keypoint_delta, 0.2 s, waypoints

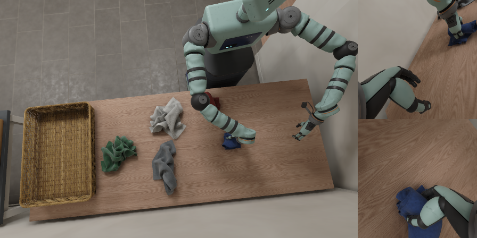R 287 1151 114, -62 78 -5, 78 62 6, 25, tips 12 20 104, 18 58 105, 3 58 105. L 618 1046 140, 0 100 0, 38 0 93, 45, tips 12 -10 105, 18 -68 105, 3 -68 105. Base. Camera 1186, -1 98 20, 100 1 0

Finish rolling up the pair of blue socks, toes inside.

R491491498513517503534517505t500495500i500504500m500503500 L500500500500500500500500500t500500500i500500500m500500500
